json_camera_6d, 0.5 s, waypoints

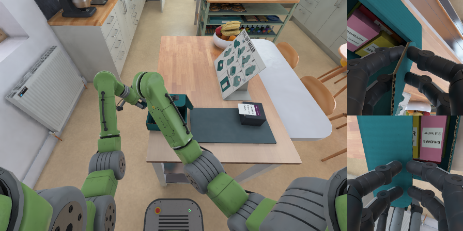R -68 -60 682, 2 12 99, -6 99 -12, 4, tips 18 -11 146, 18 9 146, -18 10 146, -18 -10 147. L -155 -68 772, 41 23 88, -70 -54 47, 0, tips 18 7 143, 18 -6 143, -18 -7 144, -18 6 143. Base. Head 0 55. Camera 735, 0 -57 -82
{"right": {"position": [-0.068, -0.060, 0.682], "rotation": [0.998, 0.061, -0.032, -0.064, 0.991, -0.115], "gripper": 0.004, "thumb": [0.018, -0.011, 0.146], "index": [0.018, 0.009, 0.146], "middle": [-0.018, 0.010, 0.146], "ring": [-0.018, -0.010, 0.147]}, "left": {"position": [-0.155, -0.068, 0.772], "rotation": [-0.586, 0.808, 0.058, -0.699, -0.541, 0.467], "gripper": 0.000, "thumb": [0.018, 0.007, 0.143], "index": [0.018, -0.006, 0.143], "middle": [-0.018, -0.007, 0.144], "ring": [-0.018, 0.006, 0.143]}, "base": [0.000, 0.000, 0.000], "head": [-0.001, 0.959]}

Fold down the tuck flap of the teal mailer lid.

{"right": {"position": [-0.067, -0.061, 0.692], "rotation": [0.997, 0.064, -0.038, -0.068, 0.990, -0.124], "gripper": 0.007, "thumb": [0.018, -0.011, 0.147], "index": [0.018, 0.011, 0.147], "middle": [-0.018, 0.011, 0.147], "ring": [-0.018, -0.011, 0.147]}, "left": {"position": [-0.155, -0.068, 0.774], "rotation": [-0.581, 0.812, 0.054, -0.702, -0.533, 0.473], "gripper": 0.000, "thumb": [0.019, -0.007, 0.135], "index": [0.018, 0.024, 0.122], "middle": [-0.018, 0.026, 0.118], "ring": [-0.018, -0.019, 0.128]}, "base": [0.000, 0.000, 0.000], "head": [0.002, 0.958]}
